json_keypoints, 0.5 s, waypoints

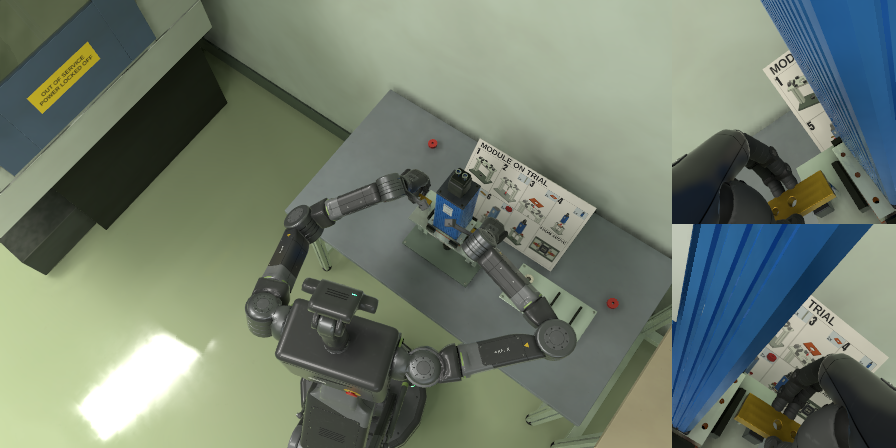R 464 -287 283, -1 5 -100, 94 -33 -3, 21, tips 14 29 124, 23 65 125, 6 65 124, -10 43 56, -22 42 51. L 546 -64 283, -4 -7 -100, -94 34 2, 21, tips 15 -27 124, 23 -63 125, 6 -63 124, -10 -42 56, -22 -42 51. Base. Camera -226 -245 2026, 32 21 -92, 32 -94 -10
{"right": {"points": [465.3, -293.3, 403.3, 444.3, -280.4, 284.1, 482.8, -293.7, 282.8], "thumb": [14.5, 28.8, 124.0], "index": [22.8, 64.6, 124.7], "middle": [6.3, 64.5, 124.2], "ring": [-10.1, 43.3, 55.8], "little": [-21.8, 41.5, 51.0]}, "left": {"points": [551.5, -56.2, 402.6, 527.3, -57.4, 283.4, 565.5, -71.3, 282.7], "thumb": [14.8, -27.1, 123.9], "index": [23.1, -62.8, 125.3], "middle": [6.3, -62.7, 124.3], "ring": [-9.9, -42.5, 56.1], "little": [-21.7, -42.1, 50.5]}, "base": [0.0, 0.0, 0.000]}

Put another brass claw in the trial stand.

{"right": {"points": [464.5, -292.9, 403.4, 451.7, -281.8, 283.9, 476.3, -290.3, 283.3], "thumb": [17.5, 48.8, 117.0], "index": [21.8, 55.6, 122.7], "middle": [5.8, 54.8, 120.3], "ring": [-10.4, 42.8, 55.8], "little": [-21.4, 41.5, 51.0]}, "left": {"points": [552.5, -67.5, 398.8, 535.1, -71.7, 279.4, 559.5, -81.1, 279.1], "thumb": [17.8, -48.1, 116.9], "index": [22.1, -50.8, 121.3], "middle": [5.9, -54.3, 121.7], "ring": [-10.0, -42.6, 55.9], "little": [-21.4, -42.1, 50.5]}}
